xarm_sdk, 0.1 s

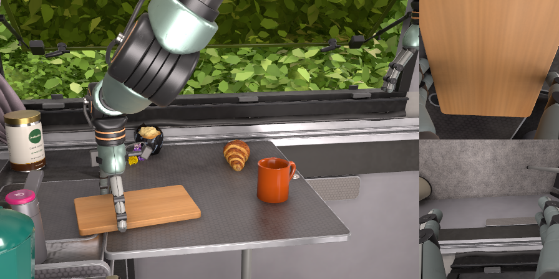R 544 -237 974, 0 0 -100, 0 100 0, 126, tips 0 -75 146, 12 74 147, -12 74 147. L 389 503 763, 0 0 -100, -98 -20 0, 126, tips 0 85 139, 12 -84 140, -12 -84 139. Camera -525 441 1207, 94 -14 -31, -15 -99 0
right.set_servo_cartesian([544.1, -237.0, 973.6, -179.9, -0.1, 180.0])
right.set_gripper_position(850)
right.move_thumb(0.0, -74.9, 145.6)
right.move_index(11.5, 73.6, 146.7)
right.move_middle(-11.5, 73.6, 146.7)
left.set_servo_cartesian([389.0, 503.5, 763.1, -180.0, 0.2, -78.7])
left.set_gripper_position(850)
left.move_thumb(0.0, 85.0, 139.0)
left.move_index(11.5, -83.7, 139.8)
left.move_middle(-11.5, -83.9, 139.5)

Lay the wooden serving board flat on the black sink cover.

right.set_servo_cartesian([544.5, -236.7, 973.5, -179.9, 0.0, 179.9])
left.set_servo_cartesian([389.7, 496.1, 762.8, -180.1, 0.2, -78.6])
left.move_thumb(0.0, 90.5, 134.6)
left.move_index(11.5, -88.3, 136.3)
left.move_middle(-11.5, -89.5, 136.0)
